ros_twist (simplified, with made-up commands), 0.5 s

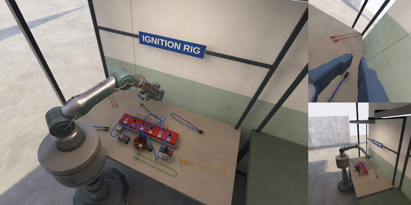R 585 -356 187, 58 64 -51, 81 -49 31, 20. Base. Camera -488 -532 1179, 70 4 -71, 7 -100 2

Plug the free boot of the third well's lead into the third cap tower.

twist: {linear: {x: 0.073, y: 0.012, z: -0.116}, angular: {x: 0.41, y: 0.15, z: -0.44}}
gripper: {position: 0.020}
cmd_vel: {linear: {x: 0.000, y: 0.000}, angular: {z: 0.000}}
